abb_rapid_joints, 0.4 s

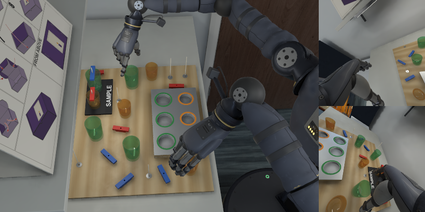R joints 43 89 -40 69 120 -72 -60, 456 -609 136, 0 0 -100, 82 57 0, 72, tips 15 -12 123, 16 105 124, 6 43 74, -10 40 67, -22 39 60. L joints 111 4 -76 88 -106 101 -100, 505 -84 344, 0 0 -100, -100 0 0, 96, tips 15 12 123, 21 -106 124, 4 -106 125, -13 -107 122, -28 -104 102. Torso joints 686. Camera 771 259 1140, -26 -52 -81, -89 45 0
T_ROB_R: MoveAbsJ [42.8,88.6,-40.3,68.7,119.5,-71.6,-60.0], vmax, fine, tool0;
T_ROB_R: g_MoveTo 71.7;
T_ROB_R: Set_thumb [15.1,-12.3,123.0];
T_ROB_R: Set_index [15.6,105.4,123.8];
T_ROB_R: Set_middle [6.0,43.4,74.1];
T_ROB_R: Set_ring [-10.2,39.8,66.6];
T_ROB_R: Set_little [-21.6,38.9,60.2];
T_ROB_L: MoveAbsJ [111.4,4.0,-76.3,87.5,-106.4,101.4,-100.0], vmax, fine, tool0;
T_ROB_L: g_MoveTo 96.0;
T_ROB_L: Set_thumb [15.0,12.0,123.1];
T_ROB_L: Set_index [21.1,-105.7,124.2];
T_ROB_L: Set_middle [4.0,-106.2,125.3];
T_ROB_L: Set_ring [-12.6,-106.9,121.5];
T_ROB_L: Set_little [-28.2,-104.4,102.2];
Set_torso [686.2];

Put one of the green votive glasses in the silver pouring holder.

T_ROB_R: MoveAbsJ [42.5,88.8,-40.5,68.9,119.8,-71.0,-60.1], vmax, fine, tool0;
T_ROB_R: g_MoveTo 68.0;
T_ROB_R: Set_thumb [15.1,-7.3,124.0];
T_ROB_R: Set_index [14.6,101.5,124.8];
T_ROB_R: Set_middle [6.0,43.4,73.9];
T_ROB_R: Set_ring [-10.4,40.0,67.0];
T_ROB_R: Set_little [-21.4,38.9,60.0];
